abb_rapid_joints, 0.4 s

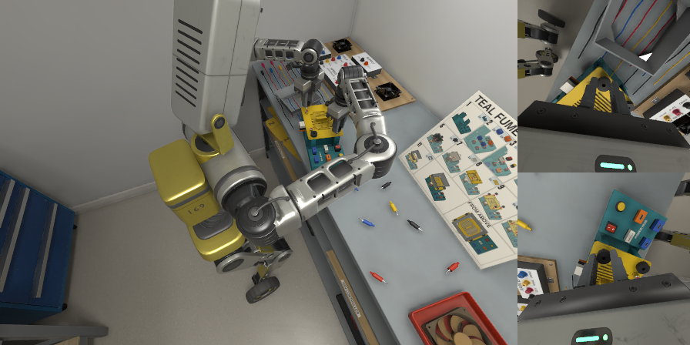R joints 96 5 -93 69 96 -90 -37, 490 25 966, 0 0 -100, -98 -20 0, 24. L joints 92 43 -87 94 92 -94 -27, 476 199 966, 0 0 -100, 98 21 0, 24. Torso joints 390. Base. Camera -1 -421 1640, 18 53 -83, 88 -47 -10
T_ROB_R: MoveAbsJ [96.0,4.7,-93.1,69.1,96.5,-89.6,-37.5], vmax, fine, tool0;
T_ROB_R: g_MoveTo 24.0;
T_ROB_L: MoveAbsJ [91.8,43.1,-86.7,94.3,91.6,-94.3,-26.9], vmax, fine, tool0;
T_ROB_L: g_MoveTo 23.9;
Set_torso [389.8];
Set_base [0.0,0.0,0.0];

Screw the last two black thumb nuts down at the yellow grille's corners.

T_ROB_R: MoveAbsJ [95.9,4.9,-93.0,69.0,96.3,-89.6,-39.1], vmax, fine, tool0;
T_ROB_R: g_MoveTo 0.0;
T_ROB_L: MoveAbsJ [91.7,43.4,-86.6,94.6,91.6,-94.4,-25.2], vmax, fine, tool0;
T_ROB_L: g_MoveTo 0.3;
